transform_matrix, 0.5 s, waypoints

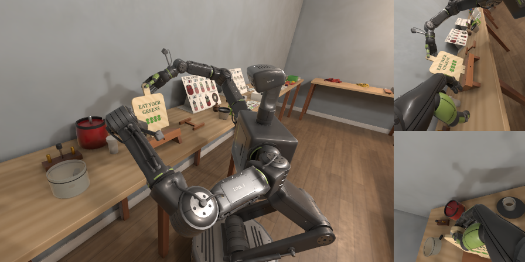R 573 -219 304, 39 85 -36, 74 -52 -42, 5, tips 16 36 124, 22 54 124, 4 57 124, -12 58 121, -27 53 108. L 512 114 173, 23 -25 -94, 13 96 -23, 50, tips 15 -14 124, 23 -79 126, 6 -79 125, -10 -40 66, -21 -39 60. Base. Camera 297 710 548, -1 -89 -45, -100 -4 8
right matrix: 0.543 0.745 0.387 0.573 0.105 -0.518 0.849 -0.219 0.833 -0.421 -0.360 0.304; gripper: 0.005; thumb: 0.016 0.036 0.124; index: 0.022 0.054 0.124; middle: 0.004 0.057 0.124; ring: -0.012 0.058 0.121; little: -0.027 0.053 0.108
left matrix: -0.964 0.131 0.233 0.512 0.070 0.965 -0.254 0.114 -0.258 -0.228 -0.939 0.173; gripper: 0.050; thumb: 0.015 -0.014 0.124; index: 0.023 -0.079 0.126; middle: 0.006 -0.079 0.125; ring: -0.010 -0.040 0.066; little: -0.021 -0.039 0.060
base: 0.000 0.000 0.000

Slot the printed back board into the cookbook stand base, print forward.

right matrix: 0.593 0.719 0.363 0.582 0.086 -0.504 0.859 -0.219 0.801 -0.478 -0.361 0.277; gripper: 0.000; thumb: 0.017 0.063 0.111; index: 0.019 0.040 0.118; middle: 0.005 0.049 0.120; ring: -0.012 0.054 0.120
left matrix: -0.964 0.131 0.233 0.512 0.070 0.965 -0.253 0.114 -0.258 -0.228 -0.939 0.173; gripper: 0.051; ring: -0.010 -0.040 0.065
